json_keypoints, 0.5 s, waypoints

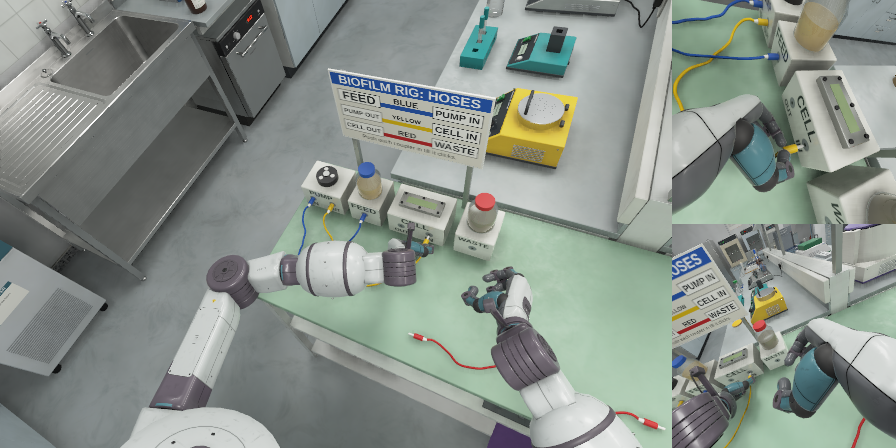R 639 -365 247, 41 63 -66, 75 -64 -14, 12, tips 24 35 133, 26 81 135, 9 54 93. L 821 -217 48, 50 -59 -64, -30 -81 51, 1, tips 26 -41 134, 27 -69 136, 9 -56 78. Base. Camera 235 -300 1153, 48 28 -83, 24 -95 -18
{"right": {"points": [589.6, -439.9, 326.8, 626.5, -354.5, 249.4, 650.9, -375.3, 244.9], "thumb": [24.0, 34.8, 133.4], "index": [25.8, 81.2, 135.1], "middle": [8.8, 54.0, 93.2]}, "left": {"points": [761.2, -146.9, 124.5, 817.7, -225.7, 53.1, 823.9, -209.0, 42.6], "thumb": [25.5, -41.5, 134.3], "index": [27.4, -69.1, 135.7], "middle": [8.8, -56.1, 77.6]}, "base": [0.0, 0.0, 0.000]}

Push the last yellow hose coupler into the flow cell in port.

{"right": {"points": [589.4, -440.0, 326.9, 626.3, -354.4, 249.5, 651.0, -375.6, 244.9], "thumb": [23.9, 34.3, 133.6], "index": [25.2, 81.8, 134.9], "middle": [8.8, 54.1, 92.4]}, "left": {"points": [750.6, -144.1, 124.6, 807.2, -222.6, 52.9, 813.1, -206.4, 42.7], "thumb": [26.4, -50.3, 129.8], "index": [28.1, -61.7, 131.6], "middle": [8.8, -56.1, 78.0]}, "base": [0.1, 0.0, 0.000]}
